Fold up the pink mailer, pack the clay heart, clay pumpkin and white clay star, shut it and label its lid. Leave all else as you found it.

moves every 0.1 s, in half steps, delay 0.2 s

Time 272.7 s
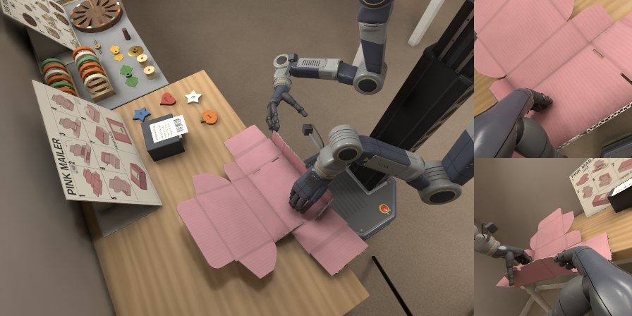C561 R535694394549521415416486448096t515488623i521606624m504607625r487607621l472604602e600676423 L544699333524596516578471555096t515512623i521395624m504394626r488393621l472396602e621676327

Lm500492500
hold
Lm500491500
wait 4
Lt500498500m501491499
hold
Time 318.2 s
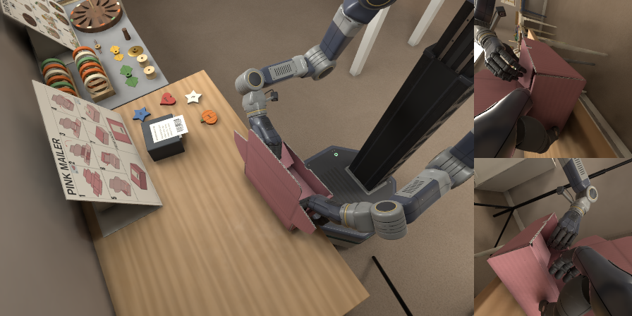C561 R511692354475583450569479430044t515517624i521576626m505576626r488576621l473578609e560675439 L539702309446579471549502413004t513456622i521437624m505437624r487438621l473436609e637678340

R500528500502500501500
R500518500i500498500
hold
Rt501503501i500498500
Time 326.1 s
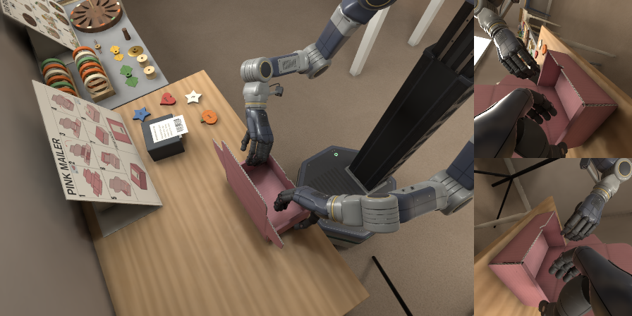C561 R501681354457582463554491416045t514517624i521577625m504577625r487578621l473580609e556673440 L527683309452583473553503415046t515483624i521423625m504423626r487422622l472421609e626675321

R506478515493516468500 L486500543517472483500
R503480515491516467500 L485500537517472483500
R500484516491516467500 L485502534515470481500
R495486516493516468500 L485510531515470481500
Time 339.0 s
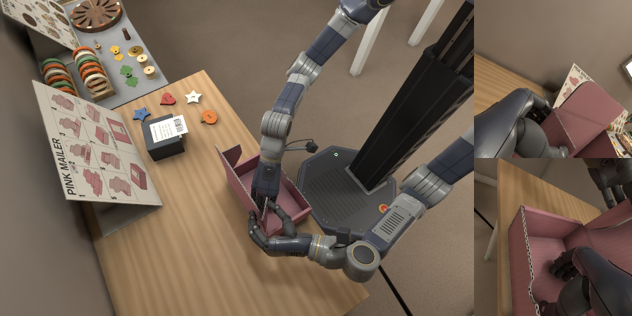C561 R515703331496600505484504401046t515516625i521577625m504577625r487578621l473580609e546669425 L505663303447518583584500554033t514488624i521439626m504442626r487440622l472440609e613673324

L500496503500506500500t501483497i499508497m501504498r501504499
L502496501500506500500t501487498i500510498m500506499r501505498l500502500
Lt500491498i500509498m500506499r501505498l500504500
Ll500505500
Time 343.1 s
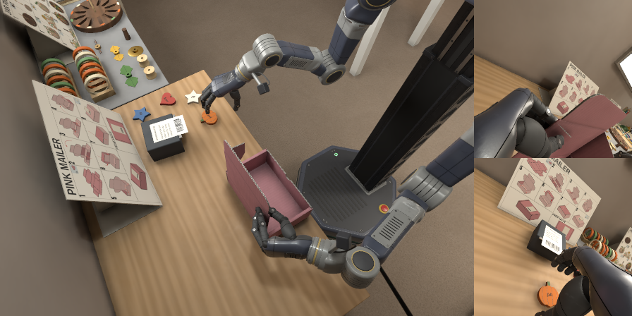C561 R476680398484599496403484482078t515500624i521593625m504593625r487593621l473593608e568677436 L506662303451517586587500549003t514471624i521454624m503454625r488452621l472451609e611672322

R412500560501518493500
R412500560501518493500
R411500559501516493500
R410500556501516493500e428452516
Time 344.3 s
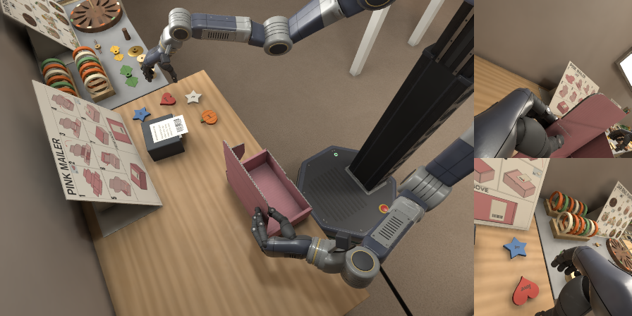C561 R424681432501600499401501514078t515500625i521593625m504593625r487593621l473593608e524650443 L506662303451517586587500549003t514471624i521453625m504453625r488452621l472451609e611672322

hold
Lr500502499
hold
hold
R504496498
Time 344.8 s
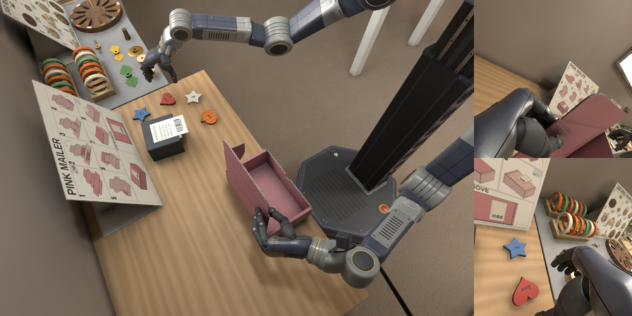C561 R424681432500600500401500514078t515500624i521593625m504593625r487593621l473593608e524650443 L506662303451517586587500549003t514471624i521453625m504453625r487453621l472451609e611672322

hold
R503498500
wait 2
R504530493502502501500
R501562486
R501570486
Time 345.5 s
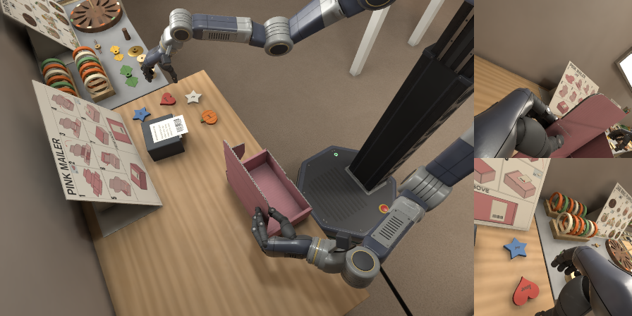C561 R424681431500600500401500514078t515500625i521593625m504593625r487593621l473593608e524650443 L506662303452517586587500549003t514471624i521453625m504453625r487453621l472451609e611672322

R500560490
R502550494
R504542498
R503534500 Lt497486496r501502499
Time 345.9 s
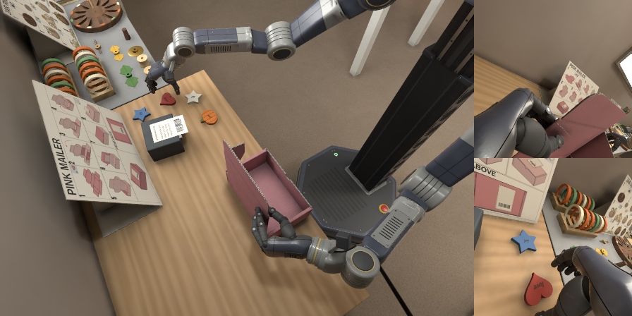C561 R423695429500600500401500515078t515500625i521593625m504593625r487594621l473593608e526653440 L506662303452517586587500549003t514471624i521453625m504453625r487453621l472451609e611672322

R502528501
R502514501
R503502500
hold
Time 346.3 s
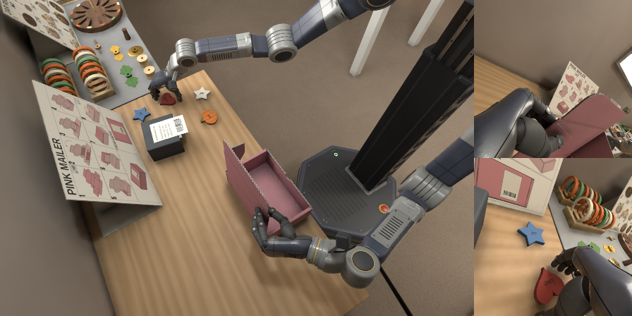C561 R423703429500600500401500515078t515500624i521593625m504593625r487594621l473593608e527654439 L506662303451517586587500549003t514471624i521453625m504453625r488453621l472451609e611672322

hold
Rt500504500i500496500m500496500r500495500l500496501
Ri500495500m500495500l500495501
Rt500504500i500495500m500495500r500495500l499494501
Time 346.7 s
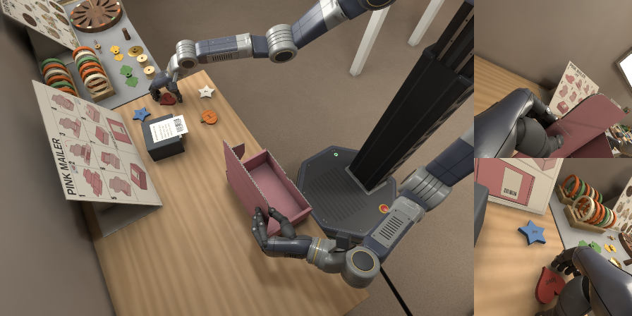C561 R423704429500600500401500515078t515500625i521593625m504593625r487593621l473593608e527654439 L506662303451517586587500549003t514471624i521453625m504453625r488453621l472451609e611672322

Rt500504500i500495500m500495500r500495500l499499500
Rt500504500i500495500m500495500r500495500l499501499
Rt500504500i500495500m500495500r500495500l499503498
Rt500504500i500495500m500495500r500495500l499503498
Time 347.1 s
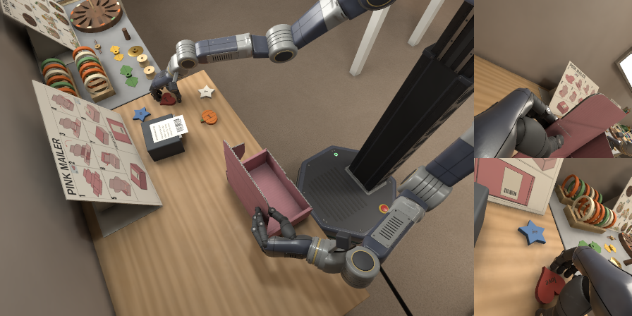C561 R423704429500600500401500515068t515505625i521587625m504587625r487587621l473583611e527654439 L506662303452517586587500549003t514471624i521453625m504453625r488453621l472451609e611672322

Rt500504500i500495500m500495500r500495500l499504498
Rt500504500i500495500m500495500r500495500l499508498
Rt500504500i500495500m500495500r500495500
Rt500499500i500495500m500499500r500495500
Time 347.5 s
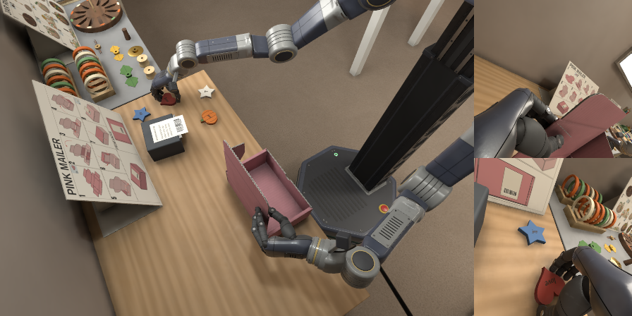C561 R423704429500600500401500515056t515510625i521581625m504581625r487581621l474582611e527654439 L506662303452517586587500549003t514471624i521453625m504453625r488453621l472451609e611672322

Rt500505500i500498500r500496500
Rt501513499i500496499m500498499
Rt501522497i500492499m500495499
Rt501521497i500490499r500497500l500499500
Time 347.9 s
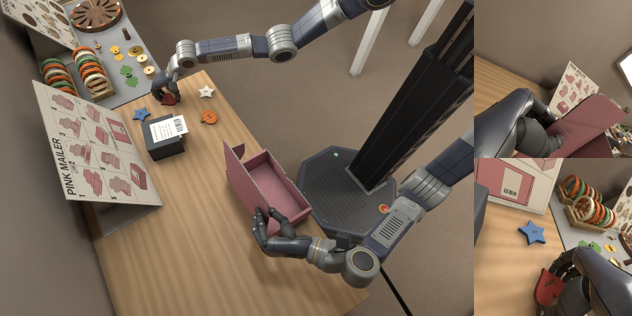C561 R423704429500600500401500515053t515510625i521577626m504579625r487575622l473590609e527654439 L506662303452517586587500549003t514471624i521453625m504453625r488453621l472451609e611672322

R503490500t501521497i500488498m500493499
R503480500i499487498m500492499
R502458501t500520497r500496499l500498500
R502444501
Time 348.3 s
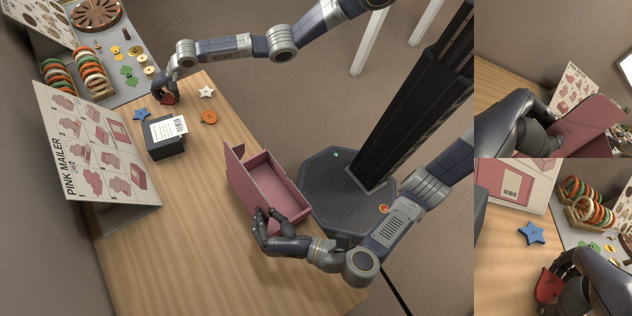C561 R423703429500600500401500515050t516513624i521578625m504578625r487574622l473589609e527654439 L506662303452517586587500549003t514471624i521453625m504453625r488453621l472451609e611672322

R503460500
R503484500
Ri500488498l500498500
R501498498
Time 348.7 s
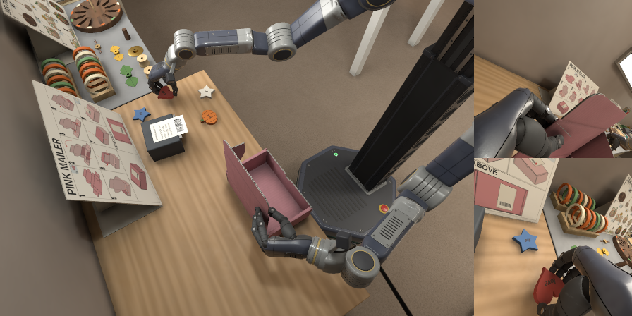C561 R424695429500600500401500515050t516513624i520578625m504578625r487573622l473587609e526653440 L506662303452517586587500549003t514471624i521453625m504453625r488453621l472451609e611672322

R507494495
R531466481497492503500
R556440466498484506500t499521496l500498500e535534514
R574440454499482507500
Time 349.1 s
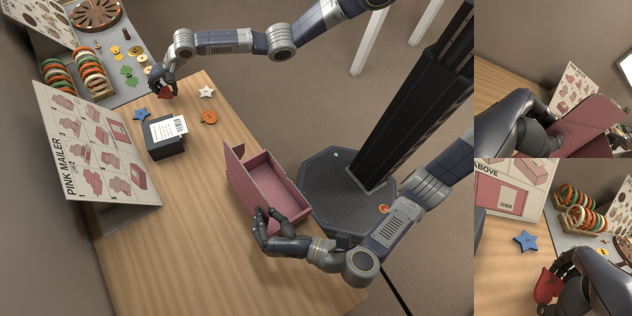C561 R425693428500600500401500514050t516513624i521577625m504577625r487573622l472585609e527653440 L506662303452517586587500549003t514471624i521453625m504453625r488453621l472451609e611672322

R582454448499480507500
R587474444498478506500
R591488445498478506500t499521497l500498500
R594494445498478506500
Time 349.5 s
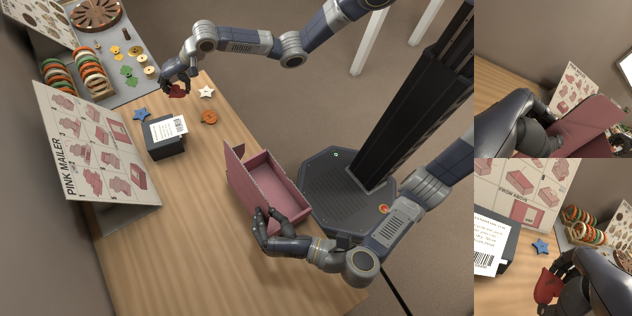C561 R440682418493600499400493500050t515513624i521577625m504577625r487574622l472583609e536662442 L506662303452517586587500549003t514471624i521453625m504453625r488453621l472451609e611672322

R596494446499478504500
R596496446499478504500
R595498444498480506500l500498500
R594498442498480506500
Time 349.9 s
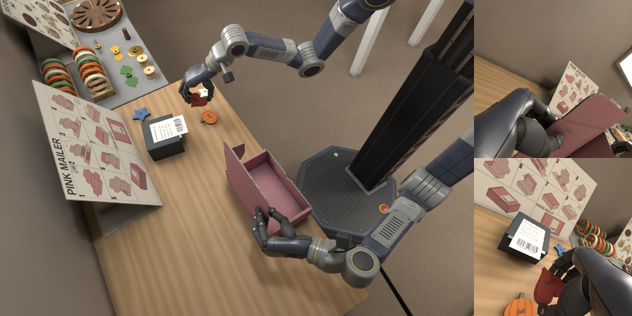C561 R460680406488599496402488484050t515513624i521577625m504577625r487574622l472581609e551671440 L506662303452517586587500549003t514471624i521453625m504453625r488453621l472451609e611672322

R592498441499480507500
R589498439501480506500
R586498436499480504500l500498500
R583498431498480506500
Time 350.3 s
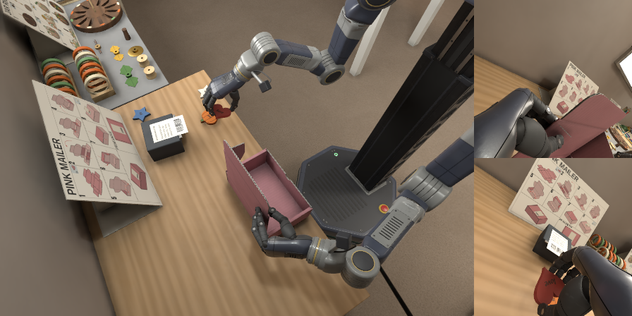C561 R481680393484598493406482470050t515513624i521577625m504577625r487574622l472580609e568677436 L506662303452517586587500549003t514471624i521453625m504453625r488453621l472451609e611672322

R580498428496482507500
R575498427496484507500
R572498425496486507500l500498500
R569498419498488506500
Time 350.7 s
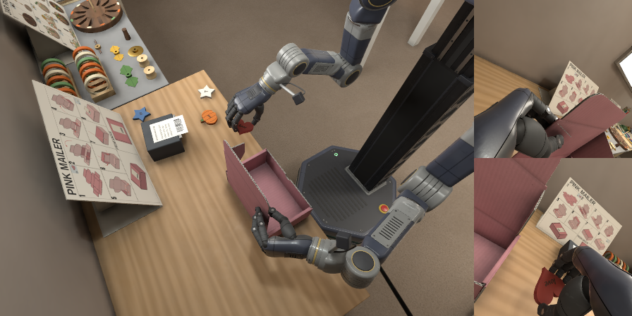C561 R498679377480597489413477457050t515513624i521577625m504577625r487574622l472578609e581678434 L506662303452517586587500549003t514471624i521453625m504453625r488453621l472451609e611672322

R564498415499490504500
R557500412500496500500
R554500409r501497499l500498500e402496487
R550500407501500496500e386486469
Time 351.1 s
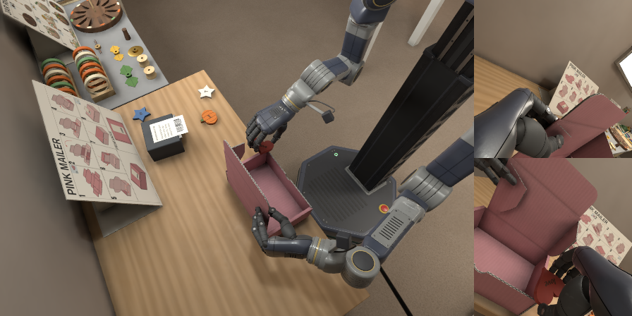C561 R513679359477596486418473450050t515512624i521577625m504577625r487574622l472576609e584678435 L506662303452517586587500549003t514471624i521453625m504453625r488453621l472451609e611672322

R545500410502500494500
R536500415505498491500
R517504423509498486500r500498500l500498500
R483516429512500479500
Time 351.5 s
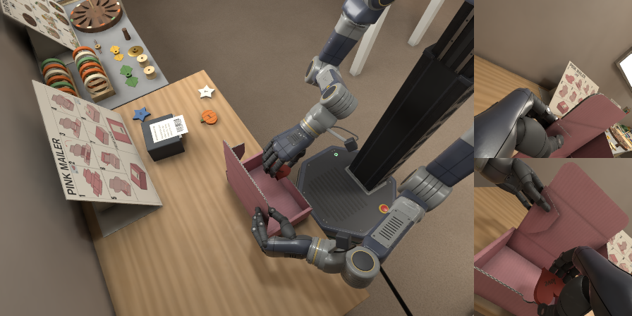C561 R523680338480597488417477450050t515512624i521577625m504577625r487574621l472574609e562676428 L506662303452517586587500549003t514471624i521453625m504453625r488453621l472451609e611672322

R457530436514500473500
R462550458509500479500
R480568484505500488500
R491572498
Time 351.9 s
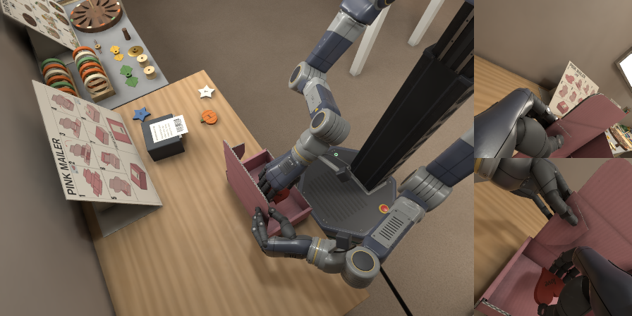C561 R519685323496600498414495448050t514513624i521577625m504578626r487574622l472573609e546667412 L506662303452517586587500549003t514471624i521453625m504453625r488453621l472451609e611672322

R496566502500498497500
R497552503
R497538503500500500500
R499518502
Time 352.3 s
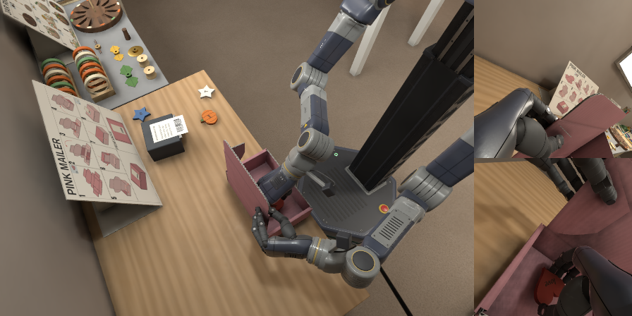C561 R517700322500600500415500448050t514513624i521577625m504578626r487574622l472573609e548667412 L506662303452517586587500549003t514471624i521453625m504453625r488453621l472451609e611672322

R502504501
hold
hold
R502500501t500511499i500494499m500497499r500498500
R502498501t500501500i500500501m500499500r500499500
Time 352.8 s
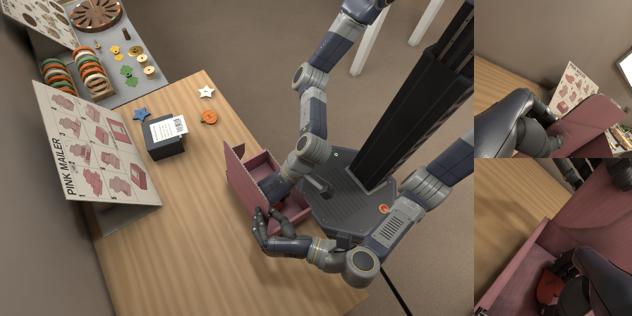C561 R517703322500600500415500448050t514512624i521577625m504577625r487574622l472573609e549668413 L506662303452517586587500549003t514471624i521453625m504453625r488453621l472451609e611672322

R502496501t500499500i500502500m500501500r500502500l500502500
R502490501t500498500i500503500m500503500r500503500l500503500e490494500
R502464501t500497500i500504500m500504500r500505500l500505500
R503436503499500502500t500493500i500508500m500509500r500512500l500512500
R511416506496500505500t500488500i500514500m500514500r500516500l501518498
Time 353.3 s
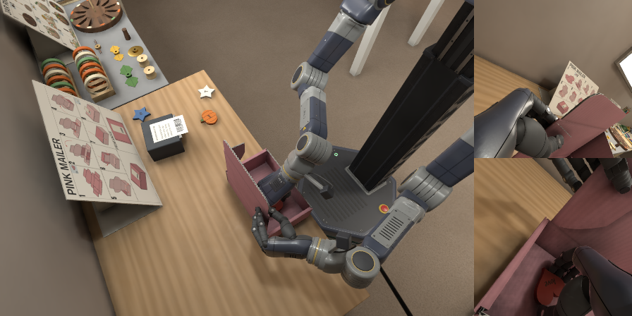C561 R517702322500600500415500448055t514510624i521580625m504580625r487576622l472575609e548668413 L506662303452517586587500549003t514471624i521453625m504453625r488453621l472451609e611672322

R520410514495500509500t501491500r500515500
R536428538490500518500
R547456559487500525500
R529478572487500523500
